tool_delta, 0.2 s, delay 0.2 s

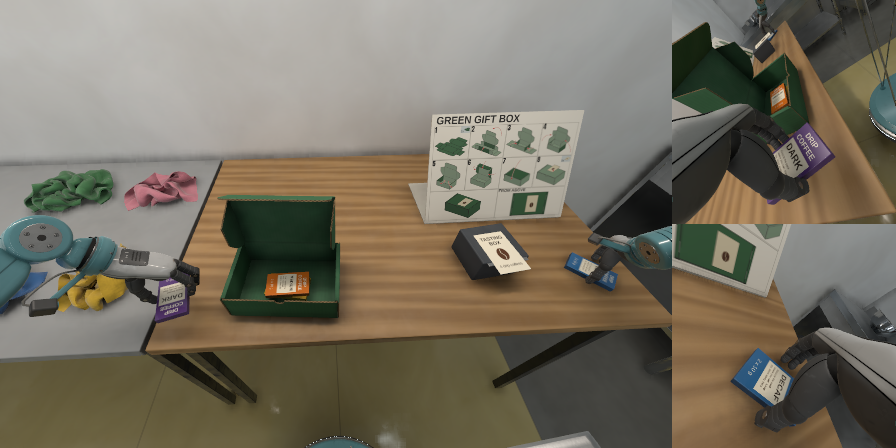R 646 557 371, 0 100 0, 70 0 72, 74, tips 15 2 124, 21 92 126, 4 92 126. L -333 494 266, -1 100 0, -94 -1 -34, 53, tips 15 -11 124, 21 -79 125, 4 -79 125. Base. Head -8 47. Camera 1360, 0 73 68, 100 0 0

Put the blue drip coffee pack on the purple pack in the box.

R500500509500500500487t500506500i500493500m500492500 L521476471501501440485t502489499i500506499m500505499 B500500500
